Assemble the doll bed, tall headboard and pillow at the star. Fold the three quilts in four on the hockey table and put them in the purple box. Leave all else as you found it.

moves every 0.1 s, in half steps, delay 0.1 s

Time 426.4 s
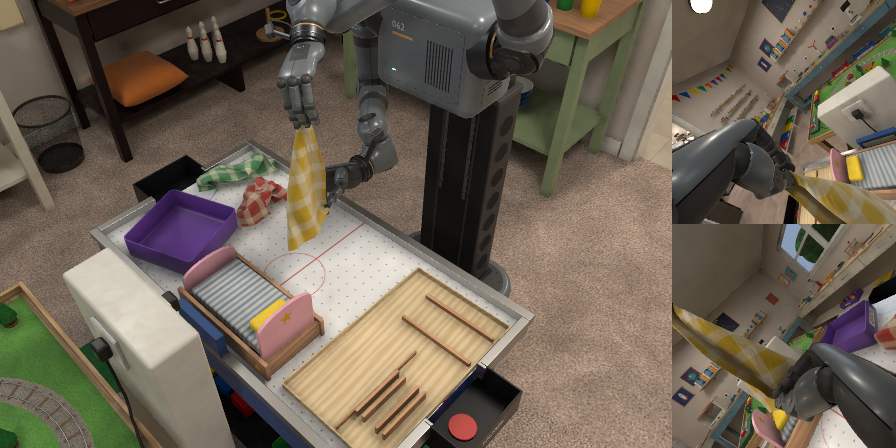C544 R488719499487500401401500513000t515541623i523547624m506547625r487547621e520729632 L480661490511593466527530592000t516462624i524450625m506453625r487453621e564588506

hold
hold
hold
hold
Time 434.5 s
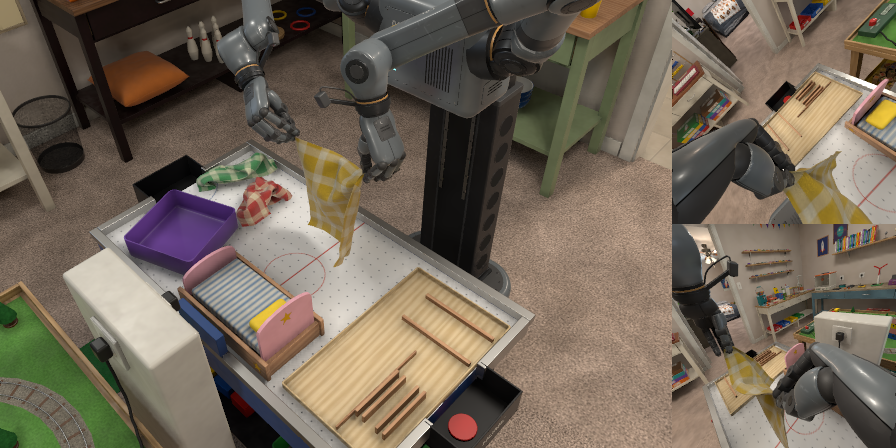C544 R471691524569570480472500404000t515543623i524548624m506550626r487547621e450646646 L511690485480594528445466576000t516461624i524450625m506453625r487453621e589597484

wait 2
R500500500501500502500 L502500499504498498500
R499500503501502502500 L504500498509498495500
R500500504501502502500 L504502498513496495500
R499500507499502503500 L504502498517494493500
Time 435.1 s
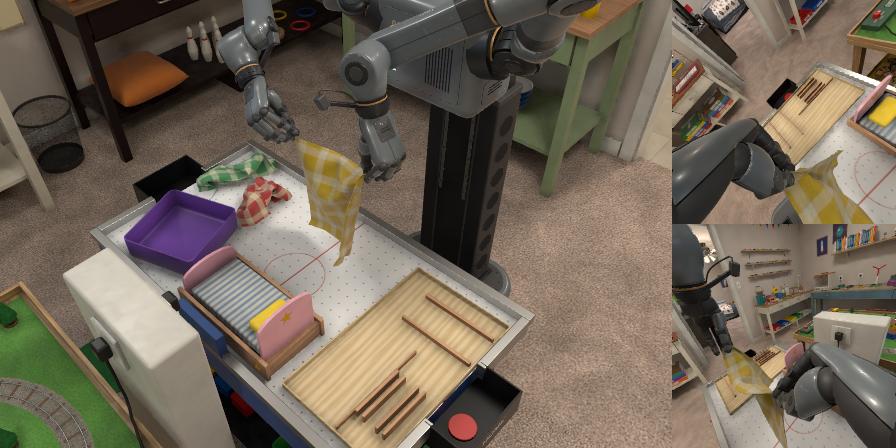C544 R471691525568570480472500404000t515543623i524548624m506550626r487547621e451645646 L512690485482593532443464574000t516461624i524450625m506453625r487453621e588597484

R499500507500504504500 L504502495522492491500
R498500510502504504500 L506502495528492488500
R498500510502504504500 L507502496526492489500
R499502507 L505502497520494492500
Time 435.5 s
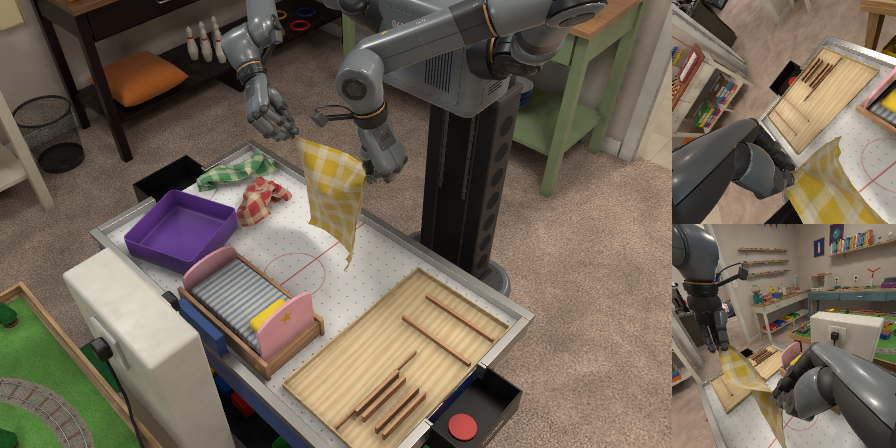C544 R471691527566572479469500405000t515543623i524548624m506550626r487547621e452643648 L513691485486587547437456563000t516461624i524449625m506453625r487453621e588601481

R500500504501502502500 L504502498515496494500
R500500504 L502502499512498496500
R499500503 L502500499505498497500
hold
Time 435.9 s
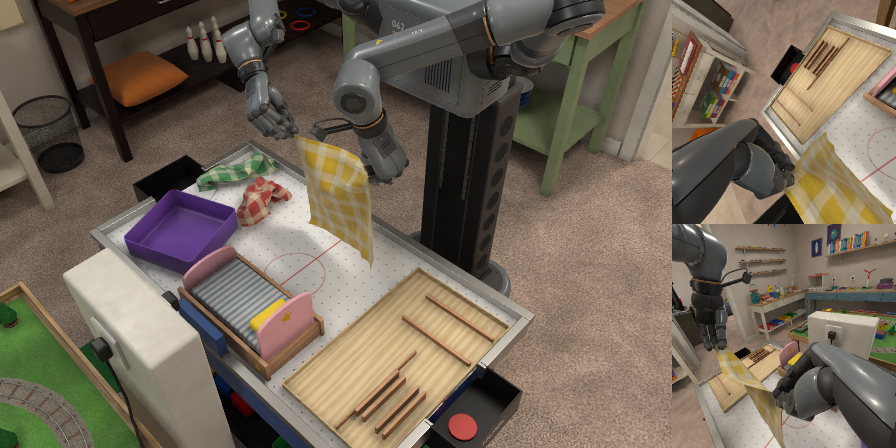C544 R471691528565573478468500405000t515543623i524548624m506550626r487547621e454641649 L514691485488582555433452557000t516461624i524449625m506453625r487453621e587603478

hold
hold
hold
hold
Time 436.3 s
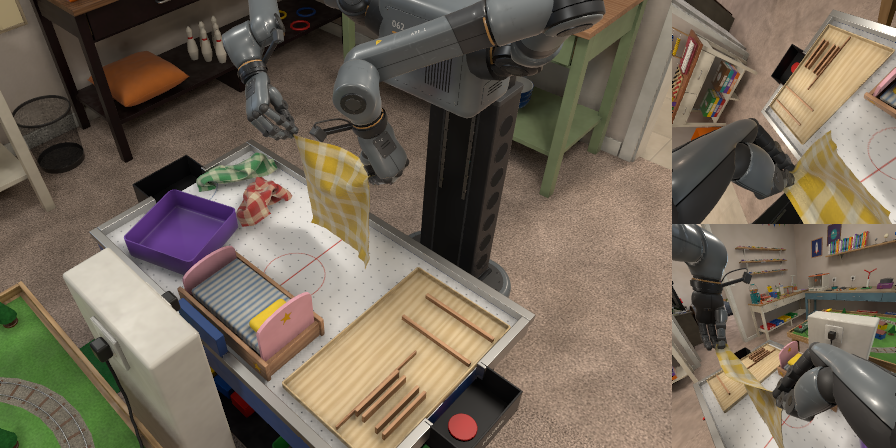C544 R471691528565573478468500405000t515543623i524548624m506550626r487547621e454641649 L514691485488583555433452557000t516461624i524449625m506453625r487453621e587603478

hold
hold
hold
hold
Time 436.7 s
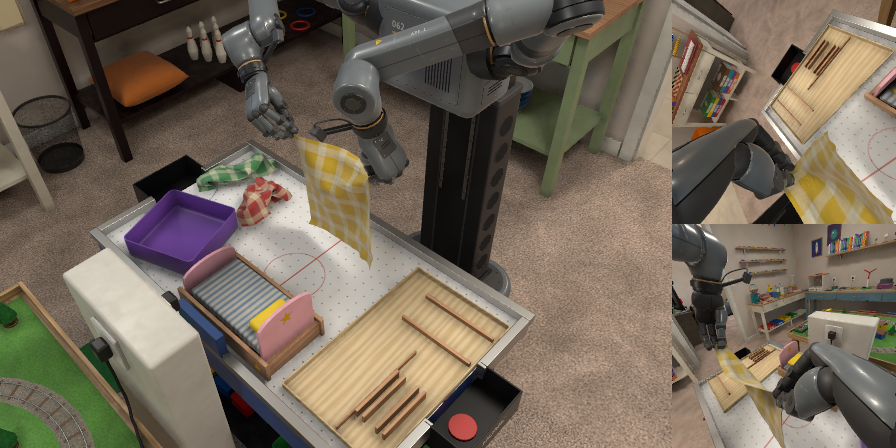C544 R471691528565573478468500405000t515543623i524548624m506550626r487547621e454641649 L514691485488583555433452557000t516461624i524449625m506453625r487453621e587603478

hold
hold
hold
hold
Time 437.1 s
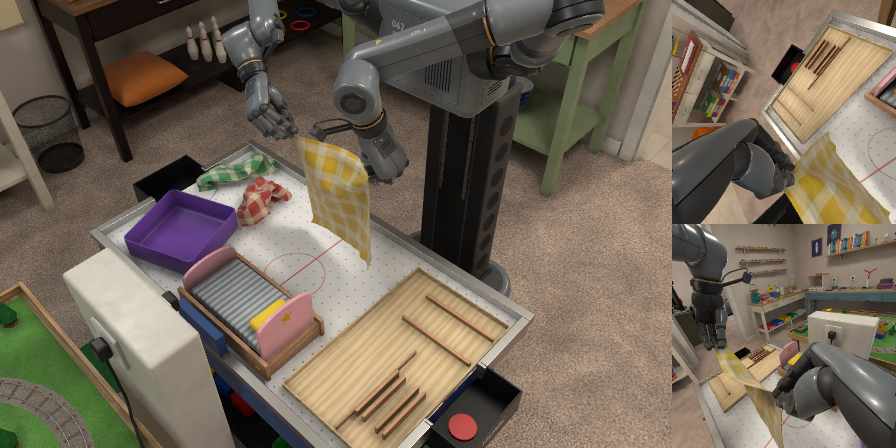C544 R471691528565573478468500405000t515543623i524548624m506550626r487547621e454641649 L514691485488583555433452557000t516461624i524449625m506453625r487453621e587603478

hold
hold
hold
hold
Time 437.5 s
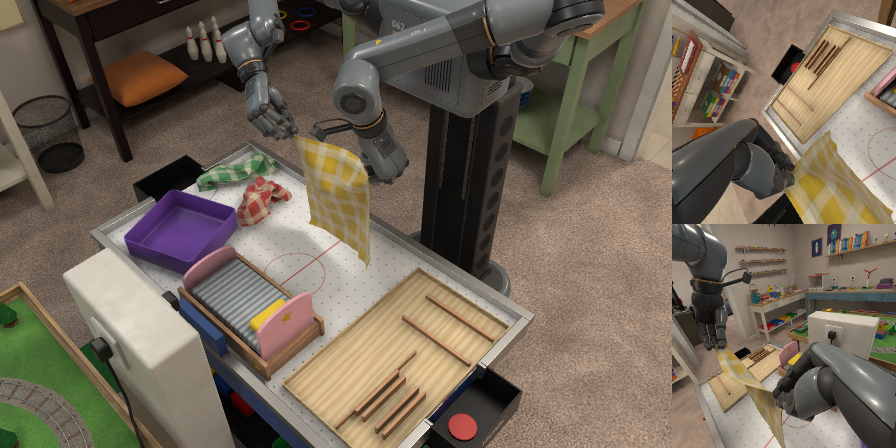C544 R471691528565573478468500405000t515543623i524548624m506550626r487547621e454641649 L514691485488583555433452557000t516461624i524449625m506453625r487453621e587603478

hold
hold
hold
hold
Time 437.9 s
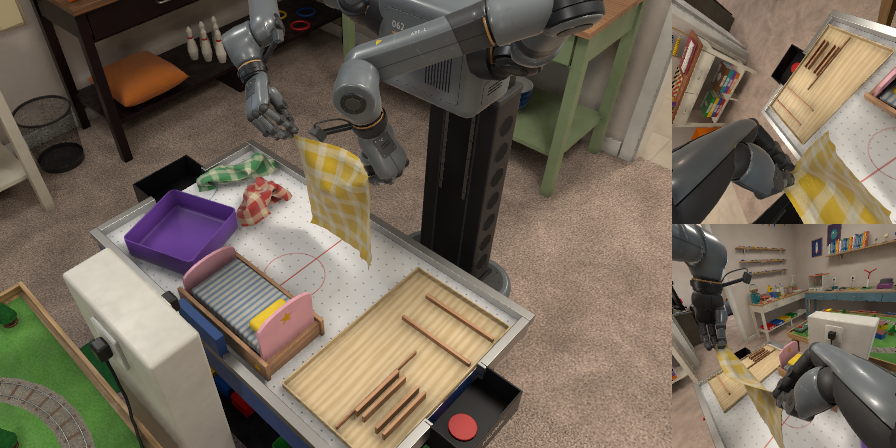C544 R471691528565573478468500405000t515543623i524548624m506550626r487547621e454641649 L514691485488583555433452557000t516461624i524449625m506453625r487453621e587603478

R504500503 L505504504
R508502507503498501500 L509508509
R510504511503496501500 L515510515
R514506513504494498500 L519514519
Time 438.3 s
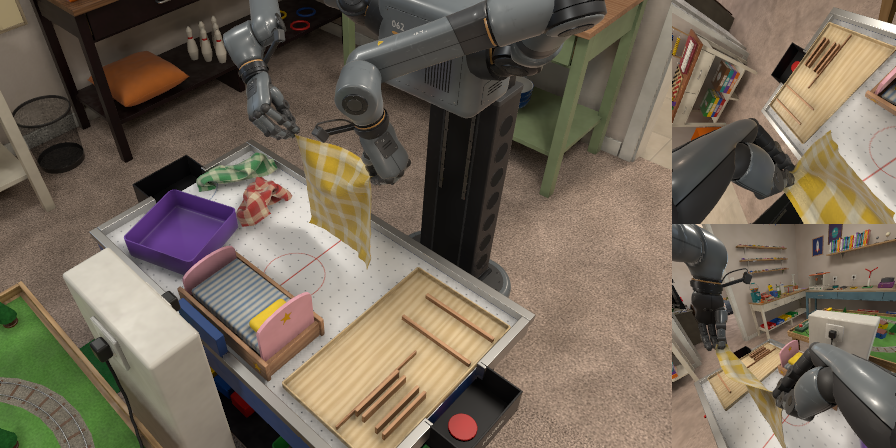C544 R472692529565574480469501405000t515543623i524548624m506550626r487547621e454640650 L516693487488583555433452557000t516461624i524449625m506453625r487453621e588603478

R517510516505492497500 L524520524e511496503
R521512518506490499500 L526524525
R521514518508488498500 L527528526
R517518516510486497500 L526532525
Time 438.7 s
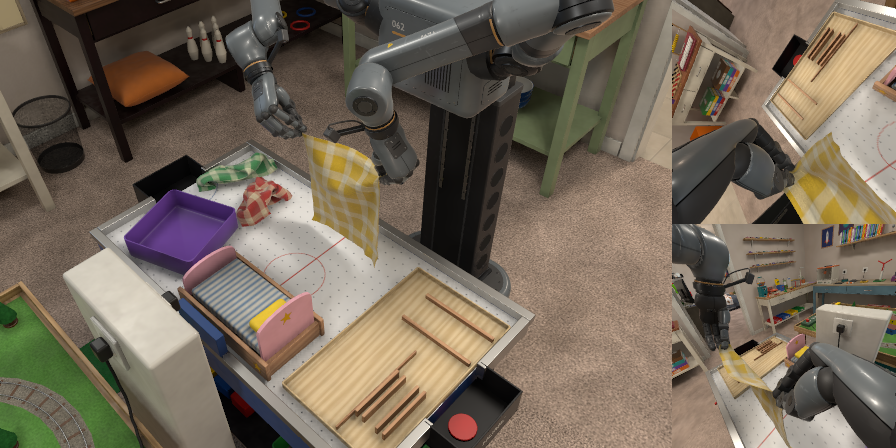C544 R476694533567573488476506403000t515543623i524548624m506550626r487547621e454640650 L521698492488583555433452557000t516461624i524449625m506453625r487453621e590603478

R512524510512484498500 L519536519
R506528503512484498500 L511540512
R495528494506498503500 L495536496500498500500
R484526486498510510500 L480528479499498503500
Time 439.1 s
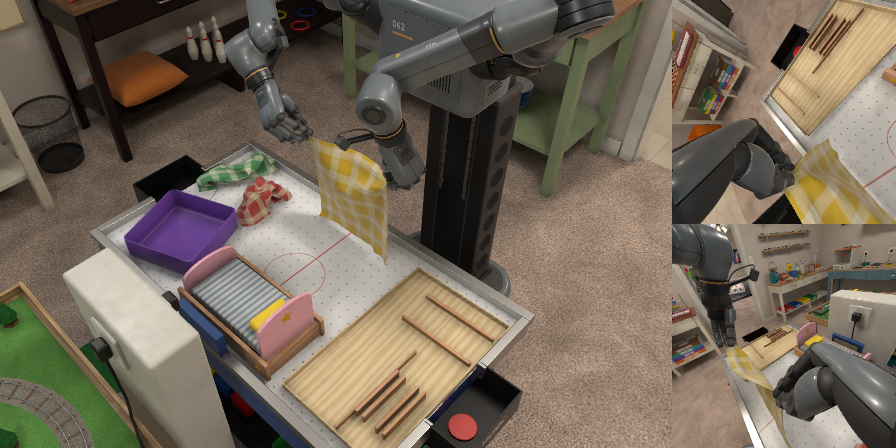C544 R477699535568573500485513402000t515543623i524548624m506550626r487547621e451645648 L524705495488583555433452557000t516461624i524449625m506453625r487453621e590604477

R480520479494514510500 L474522471497498504500
R476518476493514508500 L471516470
R474516475495514507500 L468514469496498502500e468506499
R474518475496512509500 L465516468e468506499
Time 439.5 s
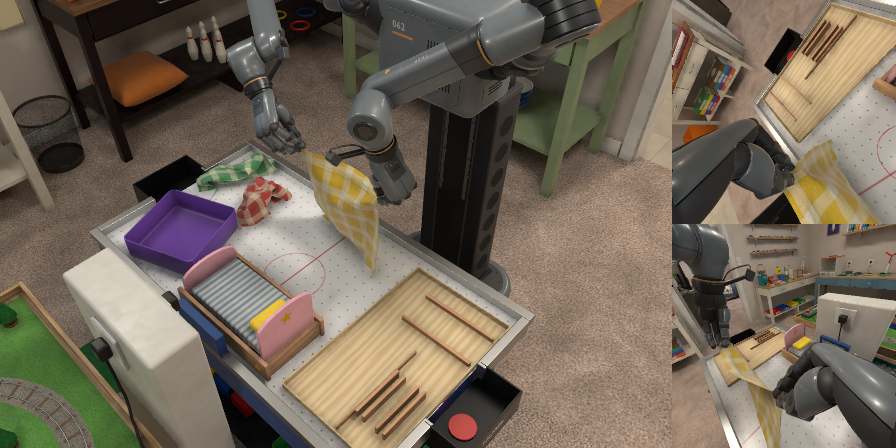C544 R473704530563577490475508404000t515543623i524548624m506550626r487547621e450647647 L518709489485583554433452556000t516461624i524449625m506453625r487453621e584607476

R473522474497514511500 L468518469496498502500
R474524475497514511500 L472522472497500504500
R476526476497514511500 L473524474496500505500
R476528476498514513500 L475528473496500505500
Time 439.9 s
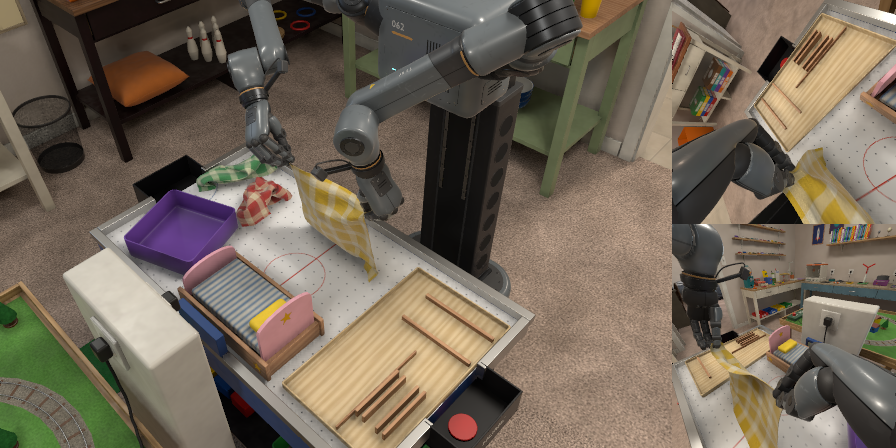C544 R466709524556581483465504406000t515543622i524548624m506550626r487547621e448651644 L511714482484584552433452557000t516461624i524449625m506453625r487453621e578609475

R476530476498514513500 L475528474494500505500
R476530476498514513500 L475530477494500505500
R479530477498514513500 L476530476496500505500
R477532478498514513500 L476530476496498505500
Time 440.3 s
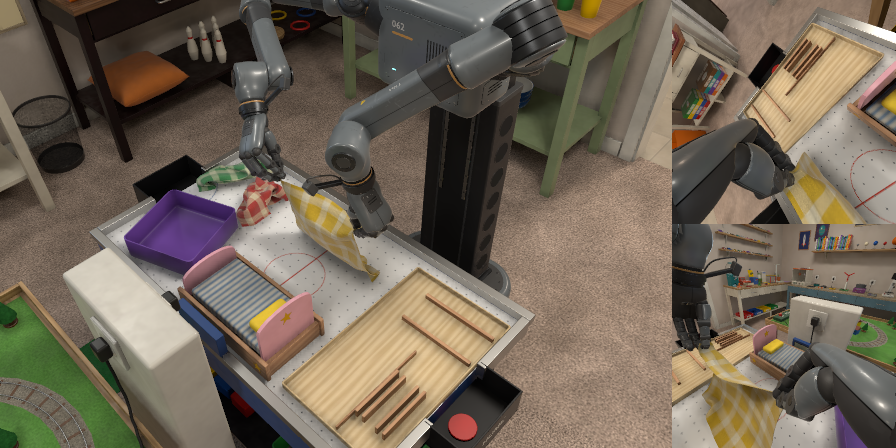C544 R461715518546585476455499410000t515543622i524548624m506550627r487547621e447658642 L505720477481585549435452559000t516461624i524449625m506453625r487453621e572613473

R476534476498514514500 L476532476496498505500
R476532476500514513500 L476532476496498505500e473516500
R478532475502512512500 L476532476496500505500
R479532477504512512500 L476532476494500505500
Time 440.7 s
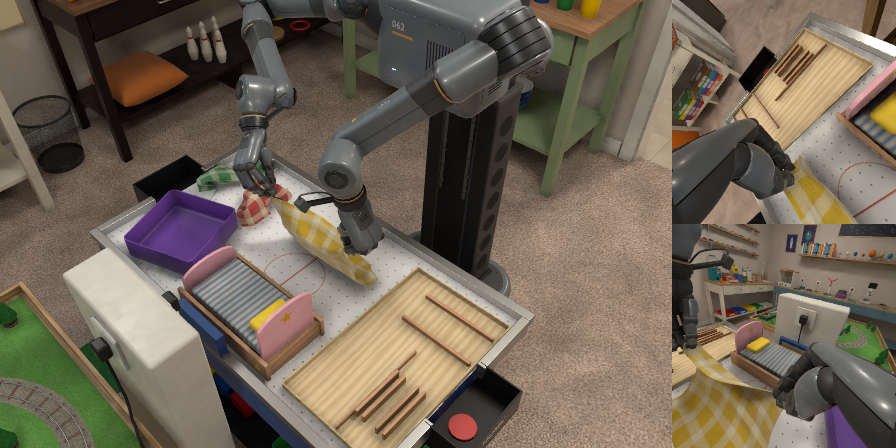C544 R456722513535589472447494416000t515543622i524548624m506550627r487547621e446669638 L500727471478586546436452560000t516461624i524449625m506453625r487453621e567617473

R479534477504512512500 L476532476494498505500
R479532477502512512500e500536475 L476532476496498505500
R483528480501510511500 L481528481496498505500
R485524483502508508500 L485524483
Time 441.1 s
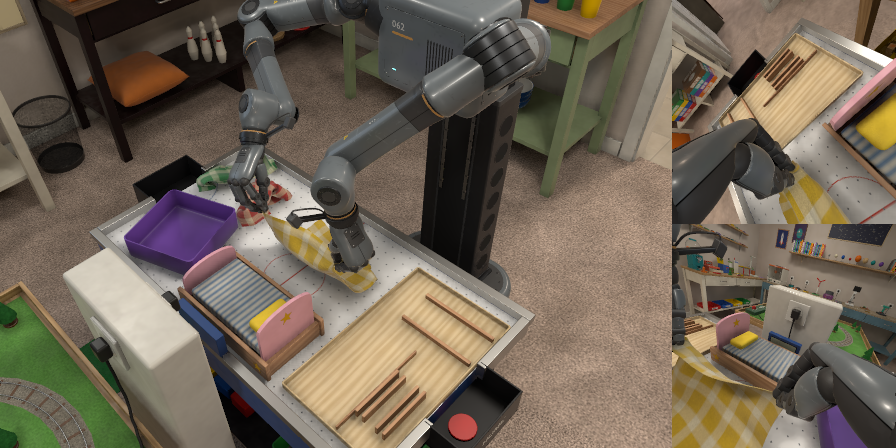C544 R451730507524593471440491421000t514543622i524548624m506551627r487547621e446679631 L495735465475587542437452561000t516461624i524450625m506453625r487453621e561623472

R490518489503506505500 L489516488496498502500
R494512492502504504500 L492512493
R495506496499502503500 L495506496499500503500
R499502498
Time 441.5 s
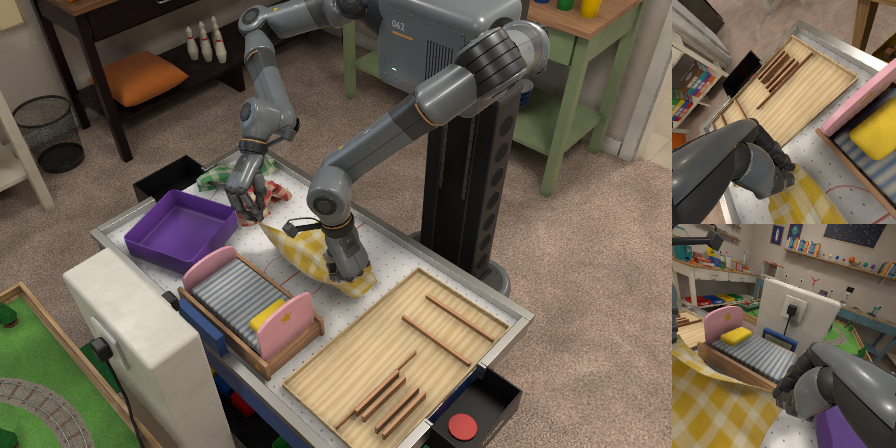C544 R449733505521593471438490422000t514543622i524548624m506551627r487547621e446682629 L493738463474587541437452562000t516461624i524450625m506453625r487453621e559625472

hold
hold
hold
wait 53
R505496504 L505494504
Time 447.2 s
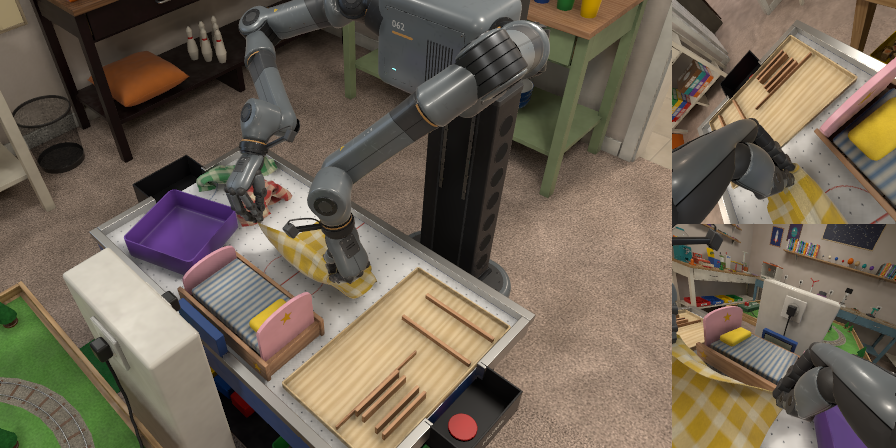C544 R449733505520593471438489423000t514543622i524548624m506551627r487547621e447683629 L493738463473587541438452562000t516461624i524450625m506453625r487453621e559625471

R507490510500498496500 L510486511501500497500
R512484514499494494500 L515478517504500495500
R517478516499492494500 L520472521506500495500
R520474521498492492500 L527468526508500494500
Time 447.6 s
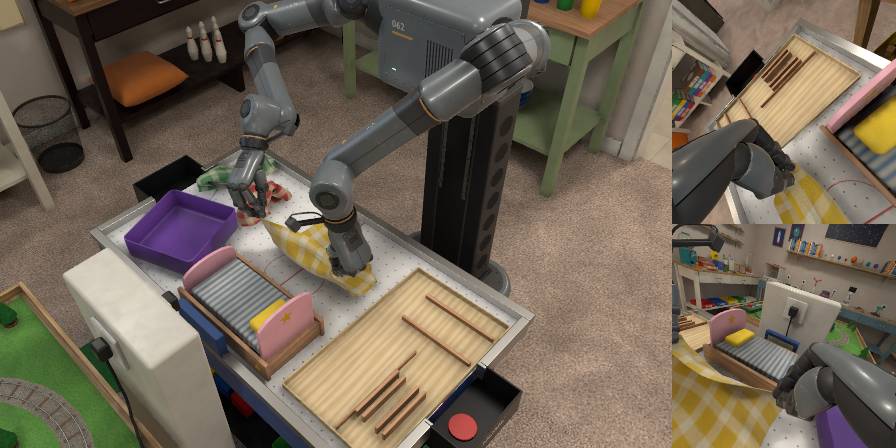C544 R451731508524593471439491421000t514543622i524548624m506551627r487547621e446681631 L495734466475587543437452561000t516461624i524450625m506453625r487453621e561623472

R525468526497490490500 L529462530507502492500
R525468527496488488500 L533460533509502491500e523472506
R525468527496488488500 L533460533509500491500
R525468526497490490500 L533460533509500491500
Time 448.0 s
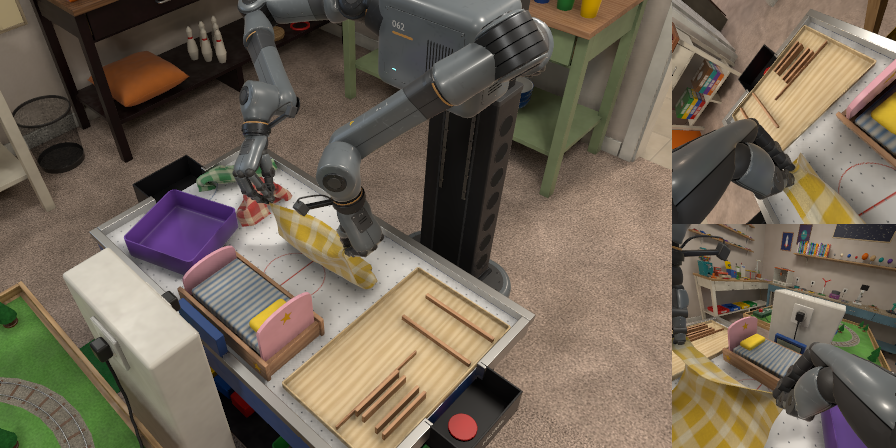C544 R457724514534589471446494416000t515543622i524548624m506551627r487547621e446671638 L502725474481585548434452558000t516461624i524449625m506453625r487453621e567617473

R525468526499488489500 L533462533510500493500
R525468526500486487500 L535462533510498493500
R524468524499484485500 L535462533508496494500
R524468524501484484500 L535462533508496494500
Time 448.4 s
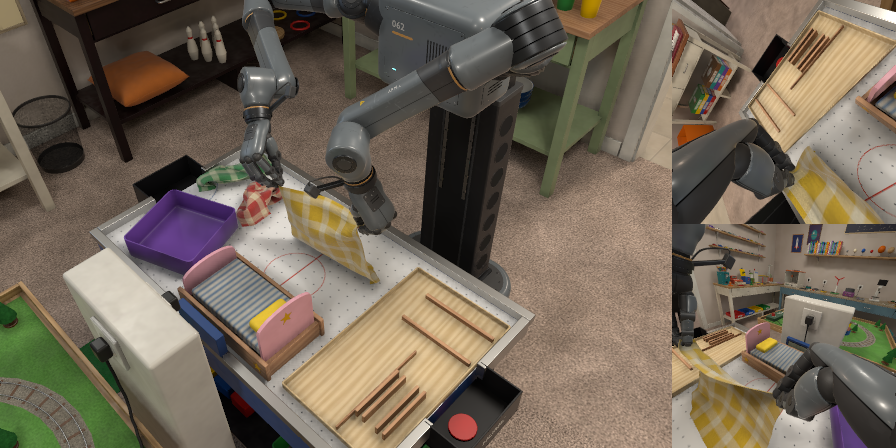C544 R462718519543586474453497412000t515543622i524548624m506551627r487547621e447663642 L509718480484583553431452555000t516461624i524449625m506453625r487453621e573613473

R524468524502484486500 L535464536508496494500e531478508
R522470525502484486500 L535464536508496494500e532478510
R524470524502484486500 L535466533506496495500e535482507
R522472520502486486500 L532470531506496495500e532486506
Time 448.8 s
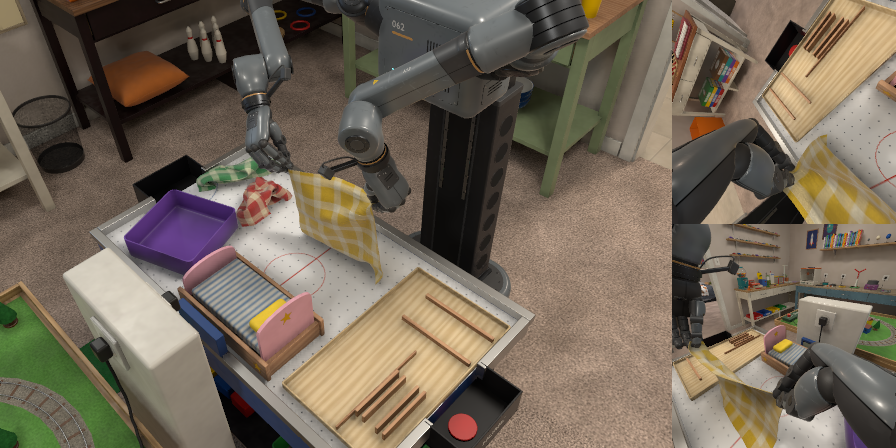C544 R467711524555581480463502407000t515543622i524548624m506550627r487547621e448652644 L516710488485581556428452550000t516461624i524449625m506453625r487453621e580609475

R518476518501488488500 L526476525507496496500
R512484514500490491500 L519482519
R509488509501494493500 L514486513504498498500
hold
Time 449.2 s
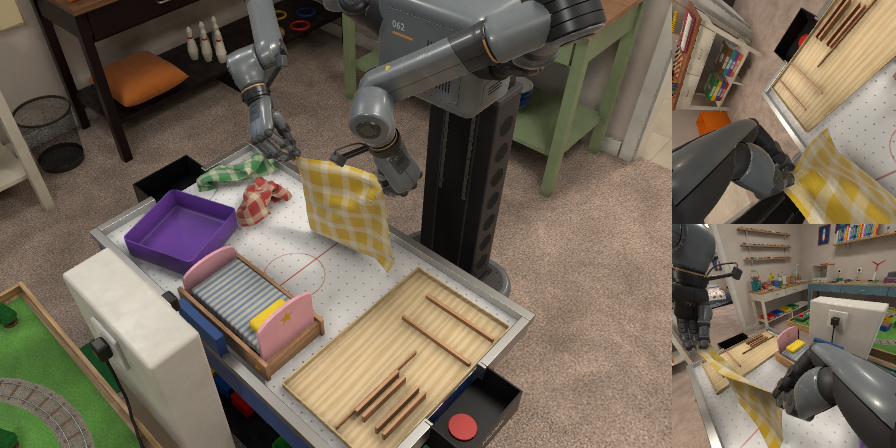C544 R471706528562577485471504404000t515543622i524548624m506550627r487547621e450648646 L522705493485579559426452546000t516461624i524449625m506453625r487453621e587606476

R503498501502498499500 L501498502
hold
hold
hold
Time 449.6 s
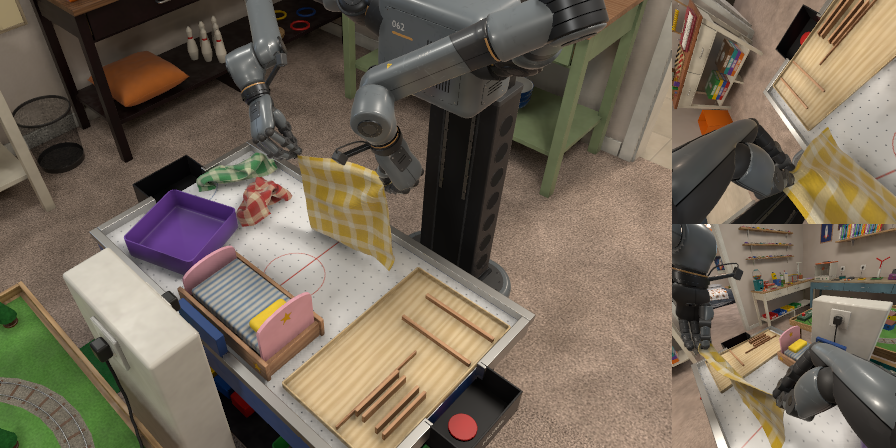C544 R471706528563576486472506404000t515543622i524548624m506550626r487547621e450648646 L522704494486579559425452546000t516461624i524449625m506453625r487453621e587606476

R500500500
hold
hold
hold
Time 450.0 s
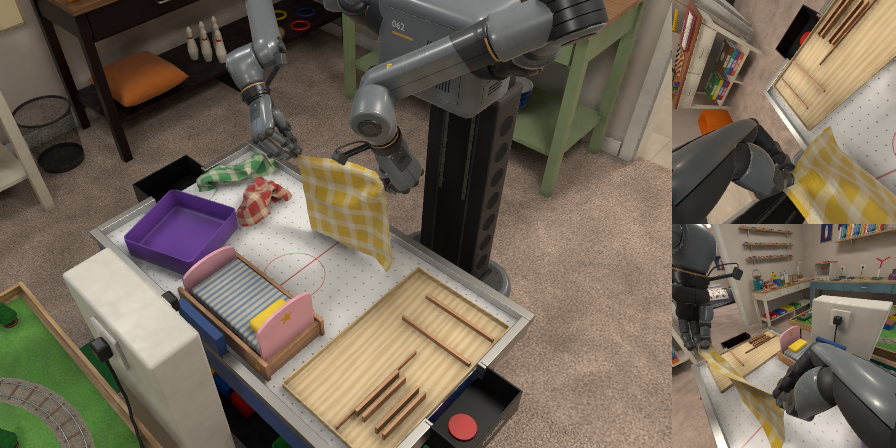C544 R471706528563576486472506404000t515543622i524548624m506550626r487547621e450648646 L522704494486579559425452546000t516461624i524449625m506453625r487453621e587606476

hold
hold
hold
hold
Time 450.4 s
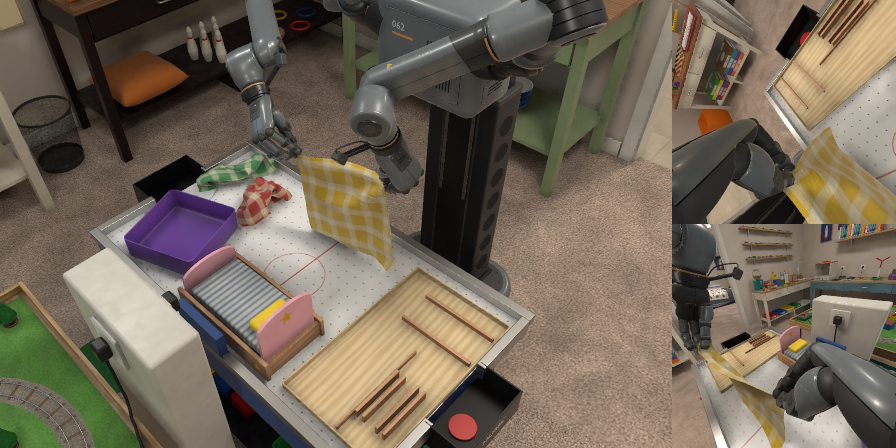C544 R471706528563576486472506404000t515543622i524548624m506550626r487547621e450648646 L522704494486579559425452546000t516461624i524449625m506453625r487453621e587606476

hold
hold
hold
hold
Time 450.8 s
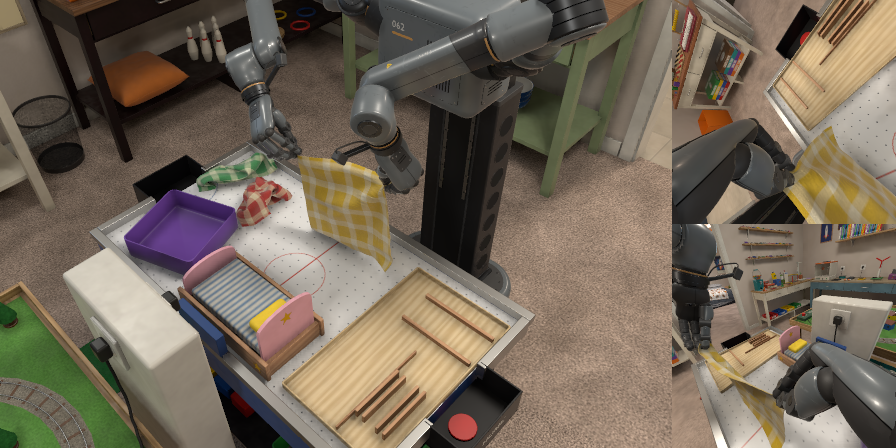C544 R471706528563576486472506404000t515543622i524548624m506550626r487547621e450648646 L522704494486579559425452546000t516461624i524449625m506453625r487453621e587606476

hold
hold
hold
R505494504500498500500 L504496503
R509490509502496499500 L507494505
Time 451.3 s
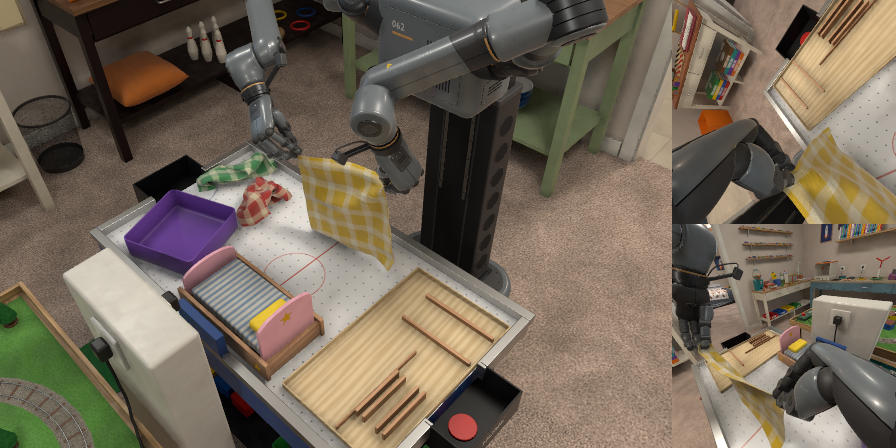C544 R471706528563576486472506404000t515543622i524548624m506550626r487547621e450648646 L522704494486579559425452546000t516461624i524449625m506453625r487453621e587606476

R516484514504494498500 L513490511501500497500
R522480520505492497500 L516486514501502497500
R526474525507490496500 L518482518502502499500
R528468528508488494500 L520480521504502498500
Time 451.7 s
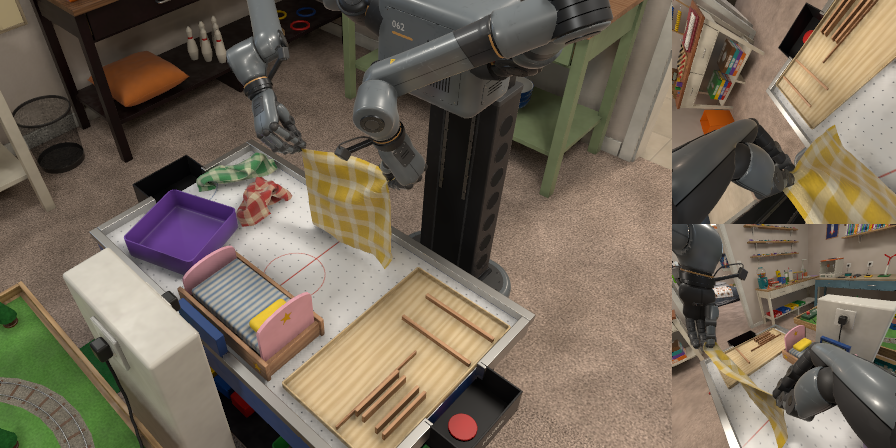C544 R474703531564576491477508403000t515543622i524548624m506550626r487547621e451645647 L524702496487579560425453546000t516461624i524449625m506453625r487453621e590605476

R532466531510486493500 L523478522
R532468531511486494500 L522478520504502498500
R529472525509488495500 L521482518
R522478520505490497500 L517486516504502498500
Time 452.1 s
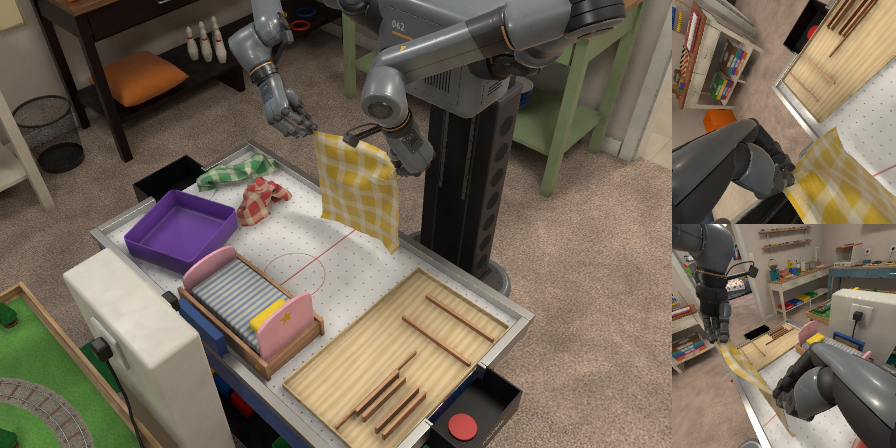C544 R481696538568574502486515402000t515543622i524548624m506550626r487547621e454640649 L529698500488578561425452546000t516461624i524449625m506453625r487453621e595605478

R516484514505492497500 L513488511
R510488511 L508492507
R505494506501498497500 L504496503
L501498502
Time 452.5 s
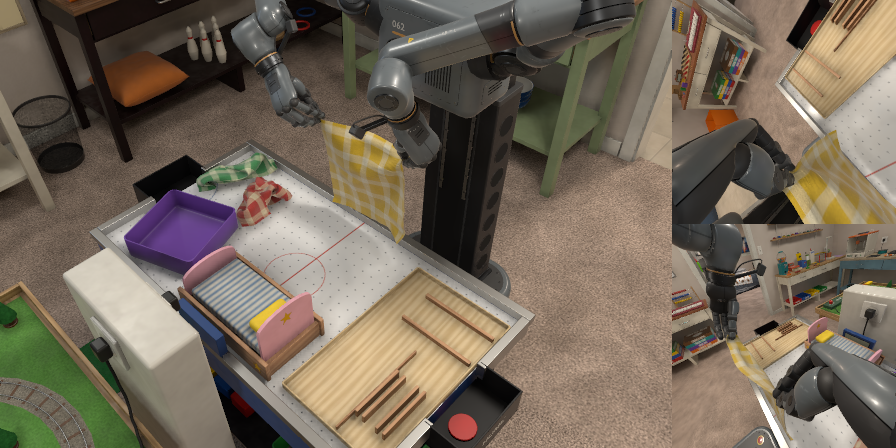C544 R485692542569572508491519402000t515543622i524548624m506550626r487547621e455638650 L532695503489577563425452546000t516461624i524449625m506453625r487453621e598604478

hold
hold
hold
B496500500
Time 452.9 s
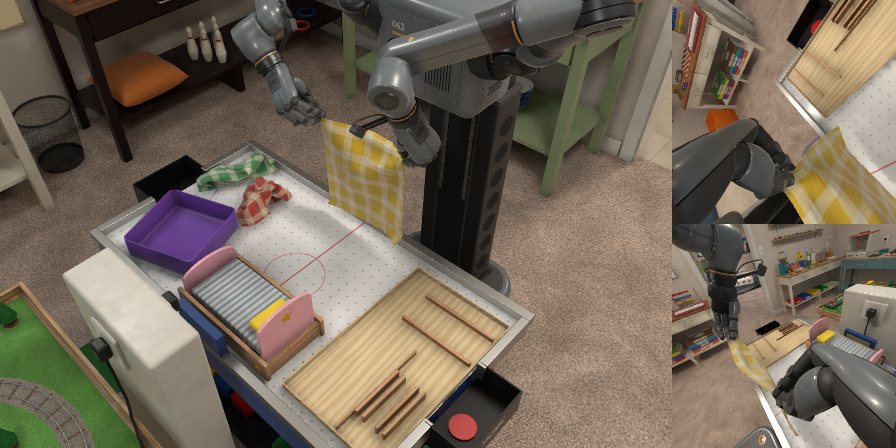C544 R485692542569572508492519402000t515543622i524548624m506550626r487547621e455638650 L532695503489577563425452546000t516461624i524449625m506453625r487453621e599604478

B485500500
B469500500
B458500500
B454500500
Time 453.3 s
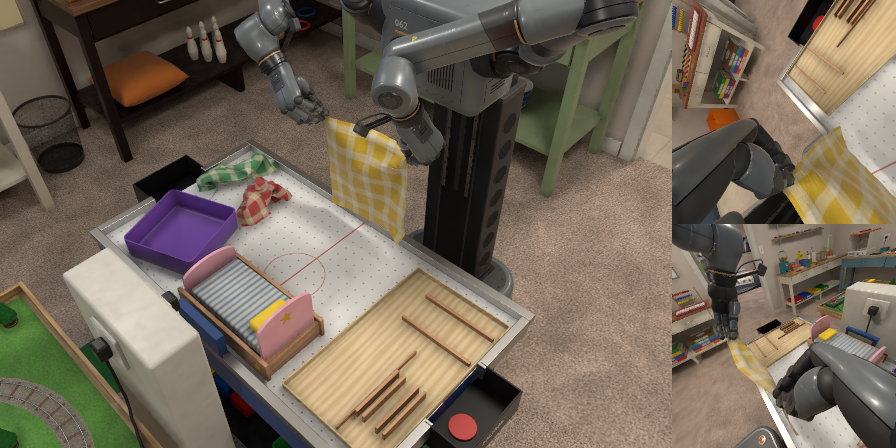C544 R490692547570571509492520402000t515543622i524548624m506550626r487547621e463638658 L537696508490577563425452546000t516461624i524449625m506453625r487453621e606604486

B460500500
B474500501
hold
hold
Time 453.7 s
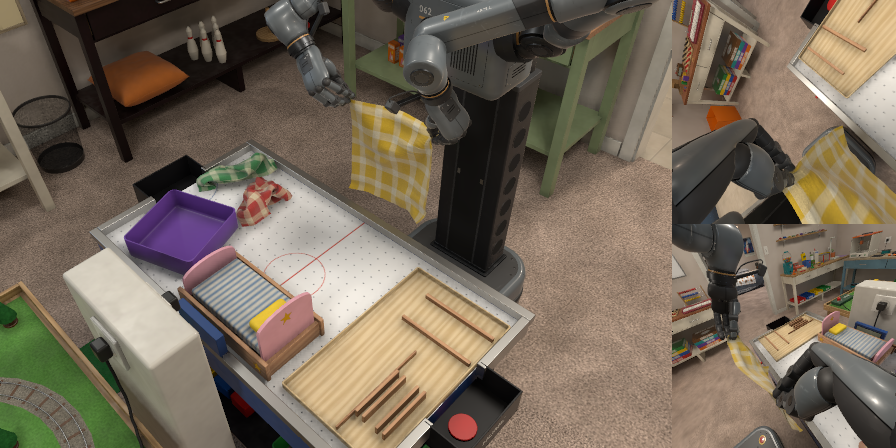C544 R502691560569572508492519402000t515543622i524548624m506550626r487547621e471638667 L549694521489577562425452546000t516461624i524449625m506453625r487453621e615604495

hold
hold
hold
R505496504
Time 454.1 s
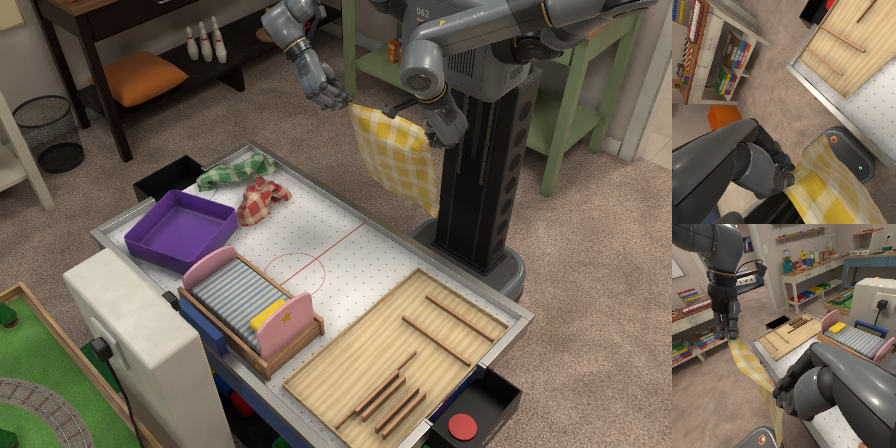C544 R500692558569571509492519402000t515543622i524548624m506550626r487547621e471638666 L547695519489577563425452546000t516461624i524449625m506453625r487453621e615604494

hold
hold
hold
hold
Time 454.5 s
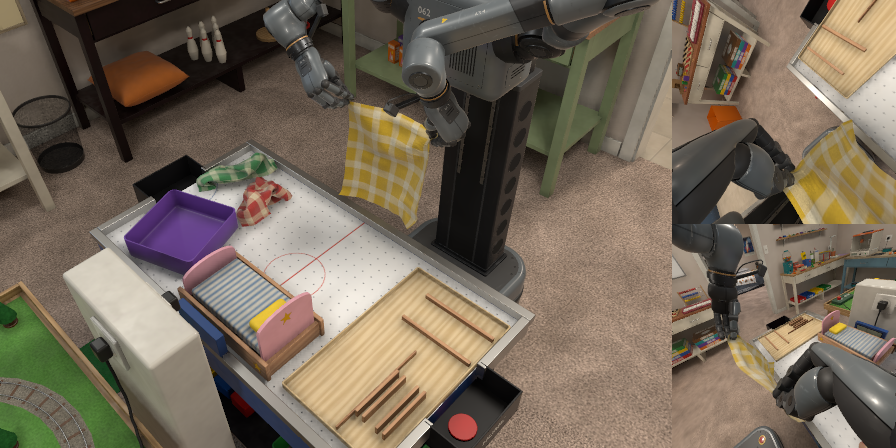C544 R501692558569572509492519402000t515543622i524548624m506550626r487547621e471638666 L548695519489577563425452546000t516461624i524449625m506453625r487453621e615604495

hold
hold
hold
hold
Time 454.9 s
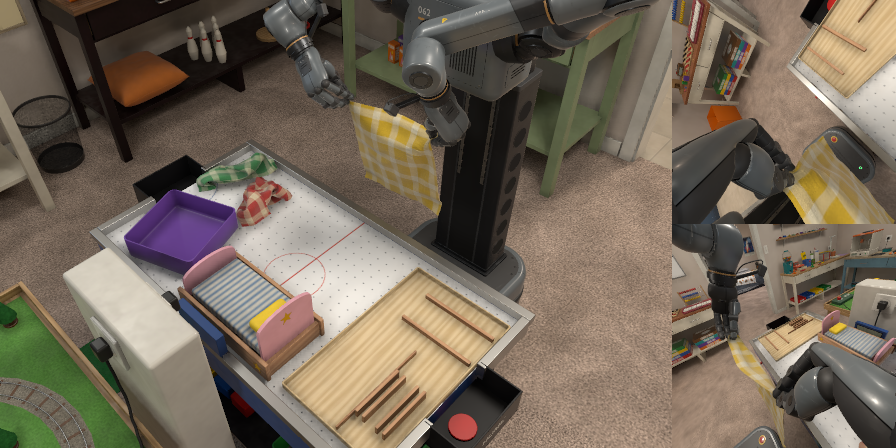C544 R501691559569572509492519402000t515543622i524548624m506550626r487547621e471638666 L548695520489577563425452546000t516461624i524449625m506453625r487453621e615604495

hold
hold
hold
hold
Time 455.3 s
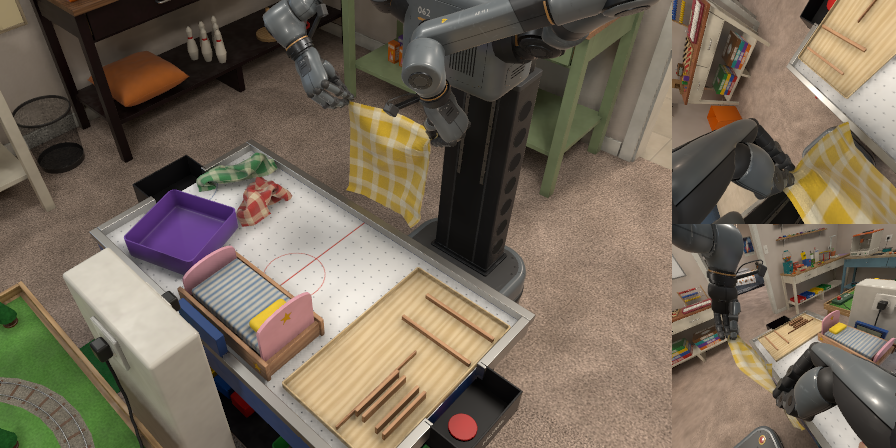C544 R501692558569572509492519402000t515543622i524548624m506550626r487547621e471638666 L548695519489577563425452546000t516461624i524449625m506453625r487453621e615604495

hold
hold
hold
hold
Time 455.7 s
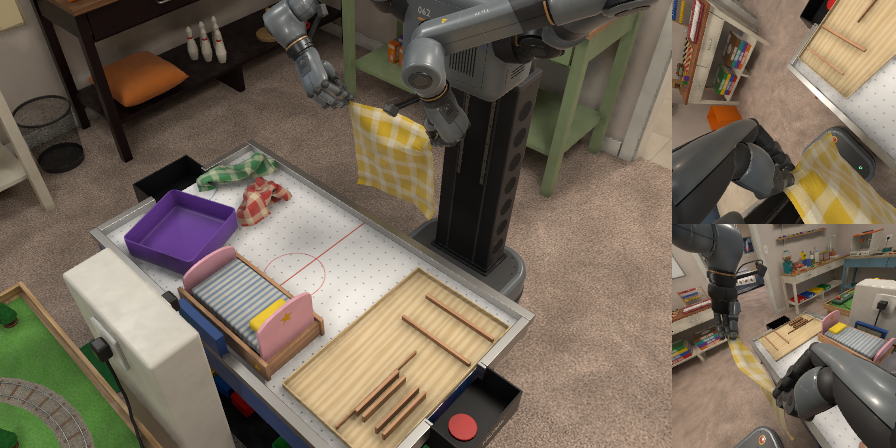C544 R501692558569572509492519402000t515543622i524548624m506550626r487547621e471638666 L548695519489577563425452546000t516461624i524449625m506453625r487453621e615604495

hold
hold
hold
hold
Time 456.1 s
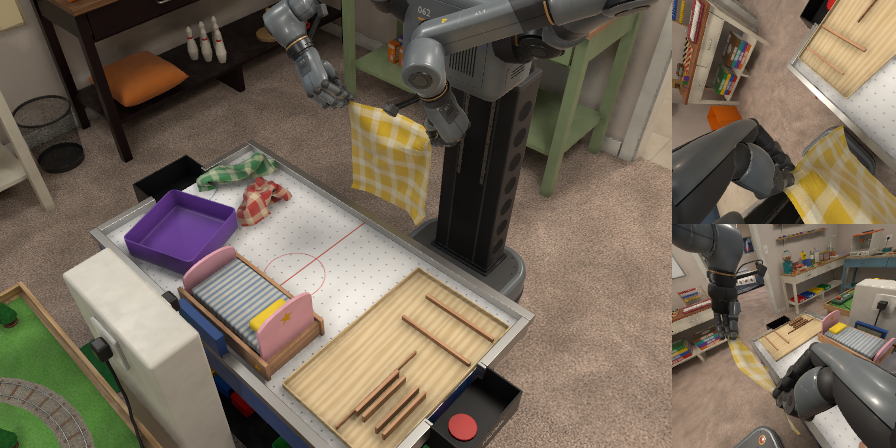C544 R501692558569572509492519402000t515543622i524548624m506550626r487547621e471638666 L548695519489577563425452546000t516461624i524449625m506453625r487453621e615604495

hold
hold
hold
hold
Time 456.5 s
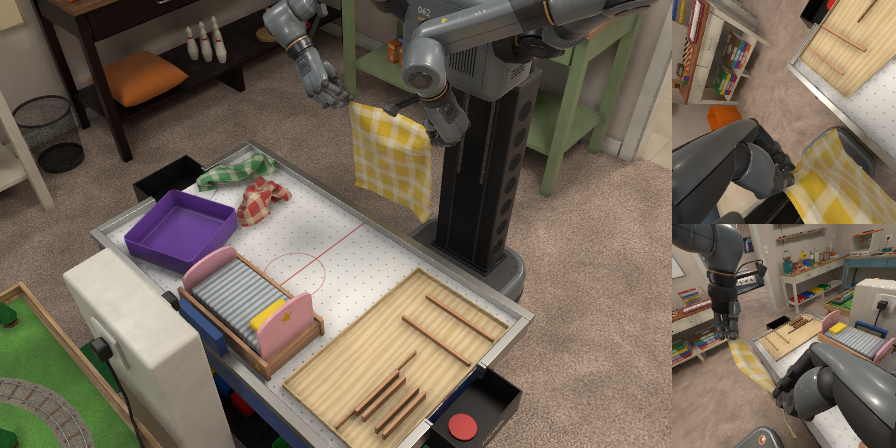C544 R501692558569572509492519402000t515543622i524548624m506550626r487547621e471638666 L548695519489577563425452546000t516461624i524449625m506453625r487453621e615604495

hold
hold
hold
hold
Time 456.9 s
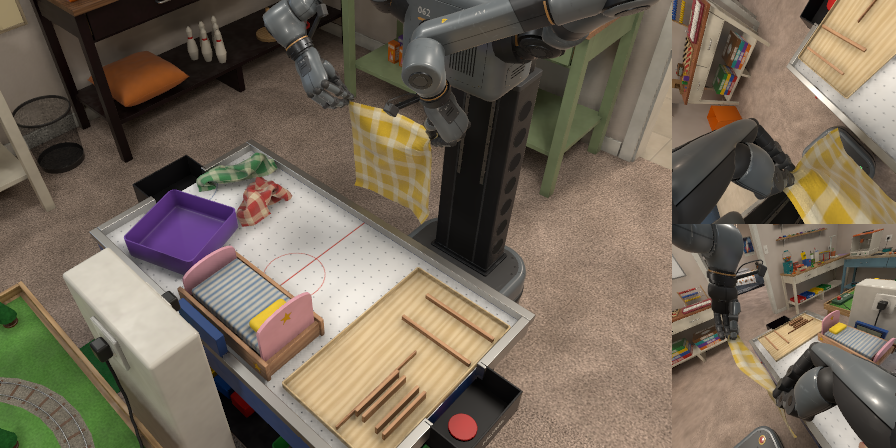C544 R501692558569572509492519402000t515543622i524548624m506550626r487547621e471638666 L548695519489577563425452546000t516461624i524449625m506453625r487453621e615604495

hold
hold
hold
hold
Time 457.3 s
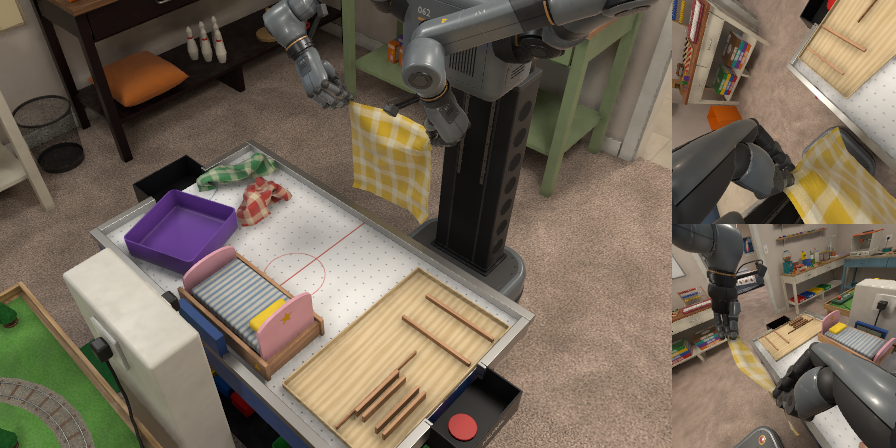C544 R501692558569572509492519402000t515543622i524548624m506550626r487547621e471638666 L548695519489577563425452546000t516461624i524449625m506453625r487453621e615604495

hold
hold
hold
hold
